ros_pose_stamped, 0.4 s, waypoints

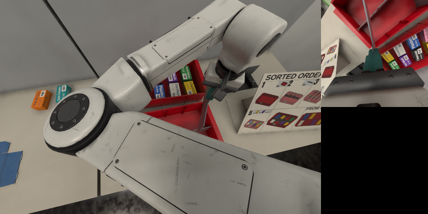R 634 -84 1029, 0 0 -100, 66 75 0, 2. Base. Head -24 65. Camera 498 170 1413, 39 -17 -90, -41 -91 0
pose: {position: {x: 0.6342, y: -0.0835, z: 1.0292}, orientation: {x: 0.353, y: 0.936, z: 0.000, w: 0.001}}
gripper: {position: 0.0019}
base: {forward: 0.0000, left: 0.0000, turn_left: 0.000}
head: {pan: -0.421, tilt: 1.130}

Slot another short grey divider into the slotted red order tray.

pose: {position: {x: 0.5928, y: 0.0669, z: 1.0122}, orientation: {x: 0.122, y: 0.993, z: -0.001, w: -0.002}}
gripper: {position: 0.0000}
